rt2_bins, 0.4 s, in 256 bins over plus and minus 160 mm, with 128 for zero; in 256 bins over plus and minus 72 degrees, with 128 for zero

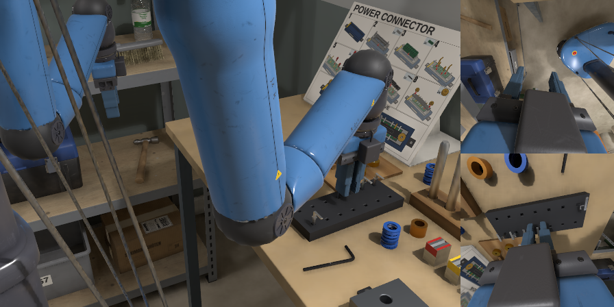R 458 -172 61, 2 5 -100, -94 33 0, 14. L 324 383 105, 9 6 -99, -56 -82 -10, 54. Base. Camera -201 -511 545, 62 60 -50, 69 -72 -2

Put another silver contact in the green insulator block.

0 128 128 124 128 128 128 240 128 128 128 128 128 128 109 128 128 128
